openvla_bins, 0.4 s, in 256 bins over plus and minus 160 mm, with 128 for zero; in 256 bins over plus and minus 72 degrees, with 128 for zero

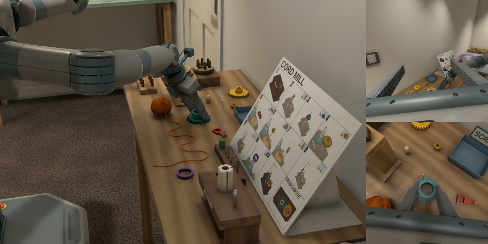R 51 -32 1584, 40 62 68, 64 34 -69, 46. L -237 -579 1697, 82 30 -48, -56 28 -78, 128. Base. Camera 727, -2 -89 -46

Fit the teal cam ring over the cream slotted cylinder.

128 89 98 128 129 129 75 128 128 128 128 128 128 255 128 128 128
